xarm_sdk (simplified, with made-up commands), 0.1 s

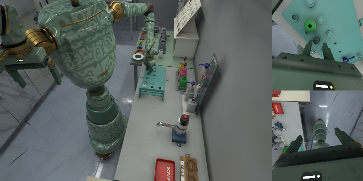R 278 -361 522, 0 0 -100, -72 -69 -1, 110. L 202 418 42, 1 1 -100, 94 -34 1, 35. Base. Camera 782 -453 880, -44 53 -72, 78 63 -1
right.set_servo_cartesian([278.2, -360.9, 522.2, -179.7, 0.1, -46.3])
right.set_gripper_position(850)
left.set_servo_cartesian([202.0, 417.8, 42.0, 179.6, -0.7, 69.9])
left.set_gripper_position(274)
base.move(0.0, 0.0, 0.0)

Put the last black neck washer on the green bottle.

right.set_servo_cartesian([278.6, -361.0, 522.0, -179.7, 0.1, -46.3])
left.set_servo_cartesian([198.0, 419.2, 33.6, 179.8, -0.6, 70.4])
